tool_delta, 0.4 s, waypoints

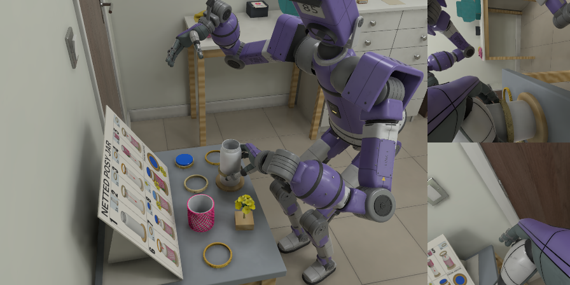R -101 526 1168, -8 51 -86, -95 23 22, 96, tips 15 -12 123, 21 106 124, 4 106 125, -13 107 122. L 52 747 856, -78 60 17, -17 5 -98, 71, tips 15 -4 124, 21 -90 125, 4 -91 125, -12 -85 122. Camera 1588, 0 60 80, 100 0 0

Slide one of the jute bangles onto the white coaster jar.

R500500500 L531502524500500500498t500499500i500501500m500500500r500499500
